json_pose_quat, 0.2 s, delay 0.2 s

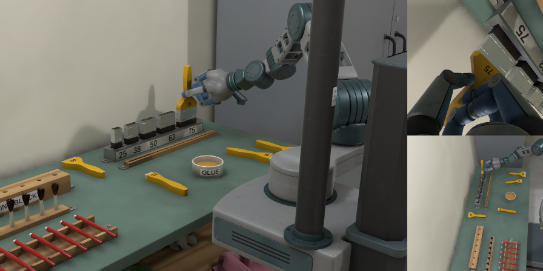R 672 -317 141, 93 13 -36, -12 99 5, 12, tips 0 -13 158, -15 0 128, 0 18 160, 23 0 97. Base. Camera -534 1012 615, 62 -72 -33, -75 -66 2
{"arm": {"position": [0.672, -0.317, 0.141], "rotation": [0.564, -0.035, 0.823, 0.053], "gripper": 0.012, "thumb": [0.000, -0.013, 0.158], "index": [-0.015, 0.000, 0.128], "middle": [0.000, 0.018, 0.160], "ring": [0.023, 0.000, 0.097]}, "base": [0.000, 0.000, 0.000]}

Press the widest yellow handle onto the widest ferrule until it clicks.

{"arm": {"position": [0.673, -0.316, 0.139], "rotation": [0.563, -0.035, 0.824, 0.055], "gripper": 0.000, "thumb": [0.000, -0.006, 0.155], "index": [-0.018, 0.000, 0.125], "middle": [0.000, 0.009, 0.156], "ring": [0.024, 0.000, 0.098]}}
